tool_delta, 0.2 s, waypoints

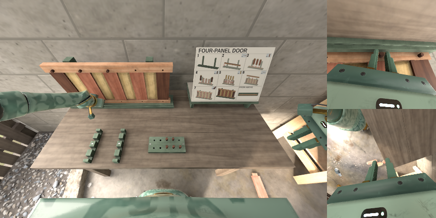R 437 357 144, 0 100 0, 19 0 98, 24. L -422 554 487, -18 80 57, -98 -22 0, 19. Base. Head 0 51. Camera 605, 0 78 62, 100 0 0

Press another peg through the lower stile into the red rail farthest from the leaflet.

R500500500 L501500500500500500507 B500500500 E499499
